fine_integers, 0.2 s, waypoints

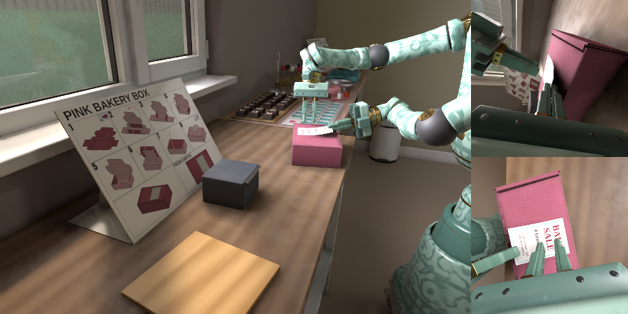R 587 -71 111, -2 34 -94, 100 4 -1, 18. L 509 -72 88, 94 20 -27, -27 -1 -96, 0. Base. Camera 617 1012 425, 19 -90 -39, -98 -20 0
58665,-7149,11090,-19889,-20625,-3446,1843,50903,-7153,8752,-14816,12545,-9027,14,0,0,0

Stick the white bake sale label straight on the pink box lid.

58919,-6191,9432,-19945,-20648,-3483,1843,50864,-7145,8476,-14876,12598,-8979,0,-4,-20,2
